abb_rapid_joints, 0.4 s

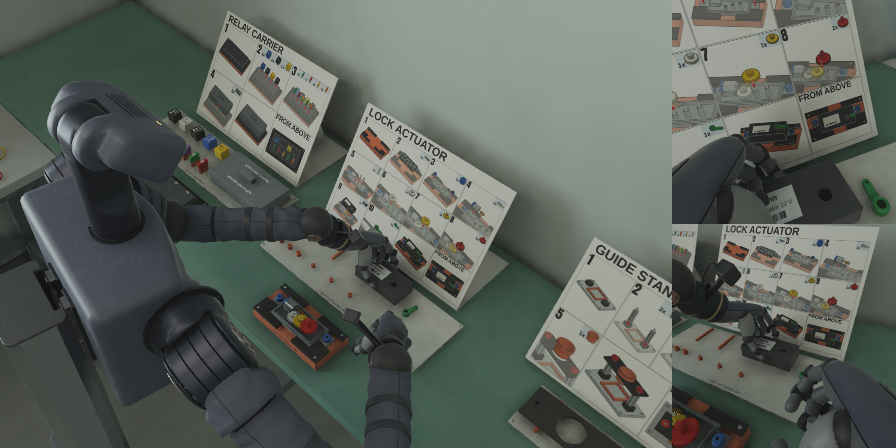R joints 22 57 -51 118 58 -35 42, 420 -112 122, -18 56 -81, 95 31 0, 15, tips 17 26 106, 17 68 108, 6 43 74, -10 40 66, -22 39 59. L joints 24 18 -42 87 14 -52 62, 585 44 42, 8 -45 -89, -99 -17 0, 34, tips 15 -13 124, 15 -81 125, 7 -44 69, -10 -40 61, -21 -40 55. Torso joints 847. Camera -113 -804 1388, 38 56 -73, 82 -57 -1
T_ROB_R: MoveAbsJ [21.5,56.9,-51.1,118.3,57.7,-35.2,41.6], vmax, fine, tool0;
T_ROB_R: g_MoveTo 14.8;
T_ROB_R: Set_thumb [17.2,25.9,106.1];
T_ROB_R: Set_index [17.1,67.9,107.7];
T_ROB_R: Set_middle [5.8,43.4,74.1];
T_ROB_R: Set_ring [-9.8,39.9,65.9];
T_ROB_R: Set_little [-21.7,38.9,59.3];
T_ROB_L: MoveAbsJ [24.4,17.7,-41.9,86.8,13.7,-51.8,62.3], vmax, fine, tool0;
T_ROB_L: g_MoveTo 33.9;
T_ROB_L: Set_thumb [15.2,-13.4,124.3];
T_ROB_L: Set_index [15.2,-80.7,125.3];
T_ROB_L: Set_middle [6.5,-43.8,69.2];
T_ROB_L: Set_ring [-9.6,-40.3,61.5];
T_ROB_L: Set_little [-20.9,-40.0,55.3];
Set_torso [846.5];

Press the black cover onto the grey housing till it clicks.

T_ROB_R: MoveAbsJ [21.5,56.9,-51.1,118.4,57.6,-35.3,41.7], vmax, fine, tool0;
T_ROB_R: g_MoveTo 14.6;
T_ROB_R: Set_thumb [17.7,25.4,106.0];
T_ROB_R: Set_index [17.3,67.6,107.3];
T_ROB_R: Set_middle [6.3,43.5,73.7];
T_ROB_R: Set_ring [-9.8,39.8,65.9];
T_ROB_R: Set_little [-21.3,38.9,58.9];
T_ROB_L: MoveAbsJ [21.2,21.8,-41.3,103.0,12.8,-62.5,66.0], vmax, fine, tool0;
T_ROB_L: g_MoveTo 18.9;
T_ROB_L: Set_thumb [16.2,-31.9,121.4];
T_ROB_L: Set_index [17.0,-62.9,122.4];
T_ROB_L: Set_middle [6.5,-43.8,64.8];
T_ROB_L: Set_ring [-9.6,-40.3,58.5];
T_ROB_L: Set_little [-21.1,-40.6,52.3];
